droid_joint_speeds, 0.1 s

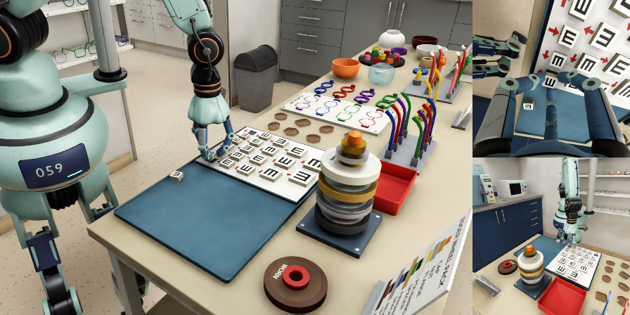R joints -49 32 121 -16 23 55, 248 315 38, 0 -1 -100, 99 16 0, 22, tips 0 -20 146, 18 10 146, -15 9 146. Torso joints 275. Base. Camera 905 -59 485, -70 48 -52, 57 82 -2

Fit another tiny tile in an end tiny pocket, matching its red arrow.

[0.00, 0.03, 0.00, -0.01, -0.02, 0.10, 0.95, 0.000, 0.000, 0.000, 0.000, 0.000, 0.000, 0.000, 0.000, 0.000, 0.000, 0.000, 0.000, 0.00]
